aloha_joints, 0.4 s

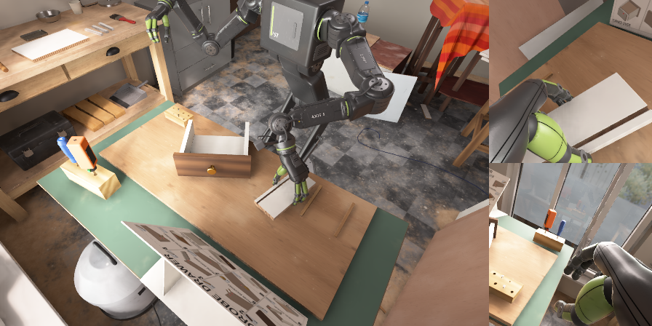R joints 29 33 31 110 67 -101 -7, 465 -364 1097, 27 38 -89, 90 25 37, 40, tips 15 20 124, 23 74 125, 6 75 125, -10 40 66, -22 39 60. L joints 71 57 -85 90 44 -92 129, 524 439 893, 18 -1 -98, 0 -100 1, 79, tips 15 0 125, 24 -94 126, 6 -93 125, -10 -41 57, -22 -41 52. Torso joints 445. Base. Camera 970 724 1594, -45 -49 -74, -75 67 1
[1.243, 0.999, -1.487, 1.565, 0.774, -1.614, 2.257, 0.82, 0.015, 0.000, 0.125, 0.024, -0.094, 0.126, 0.006, -0.093, 0.125, -0.010, -0.041, 0.057, -0.022, -0.041, 0.052, 0.505, 0.571, 0.540, 1.921, 1.177, -1.761, -0.121, 0.42, 0.015, 0.020, 0.124, 0.023, 0.074, 0.125, 0.006, 0.075, 0.125, -0.010, 0.040, 0.066, -0.022, 0.039, 0.060, 0.445, 0.000, 0.000, 0.000]

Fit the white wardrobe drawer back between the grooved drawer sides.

[1.311, 1.090, -1.401, 1.751, 0.944, -1.641, 2.178, 0.67, 0.017, -0.043, 0.120, 0.023, -0.074, 0.127, 0.005, -0.070, 0.122, -0.011, -0.042, 0.057, -0.022, -0.042, 0.051, 0.469, 0.688, 0.497, 1.775, 1.441, -1.764, -0.020, 0.42, 0.015, 0.019, 0.124, 0.023, 0.075, 0.125, 0.006, 0.075, 0.125, -0.010, 0.040, 0.066, -0.022, 0.039, 0.060, 0.445, 0.000, 0.000, 0.000]
